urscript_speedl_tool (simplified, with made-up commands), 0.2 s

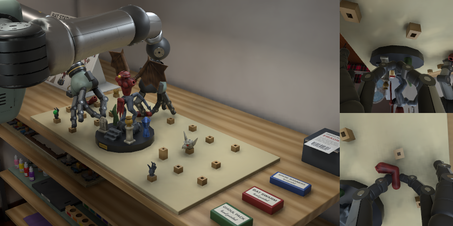R -74 598 1437, -16 98 11, 85 8 52, 10, tips 0 -16 145, 23 77 145, 0 12 146, -23 89 140. L -222 567 1346, 48 77 -41, 65 0 76, 0, tips 0 8 144, 23 -90 138, 0 -6 146, -23 -90 138. Base. Camera 638, 0 39 92, 100 0 0

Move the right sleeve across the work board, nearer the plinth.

right: speedl(in_tool([-0.004, 0.004, 0.024, 0.00, 0.00, 0.00]), a=5)
right: rq_move(255)
right: set_thumb([0.000, 0.000, 0.000])
right: set_index([0.000, 0.000, 0.000])
right: set_middle([0.000, 0.000, 0.000])
right: set_ring([0.000, 0.000, 0.000])
left: speedl(in_tool([0.000, 0.000, 0.000, 0.00, 0.00, 0.00]), a=5)
left: rq_move(255)
left: set_thumb([0.000, 0.000, 0.000])
left: set_index([0.000, 0.000, 0.000])
left: set_middle([0.000, 0.000, 0.000])
left: set_ring([0.000, 0.000, 0.000])
set_base([0.000, 0.000, 0.00])
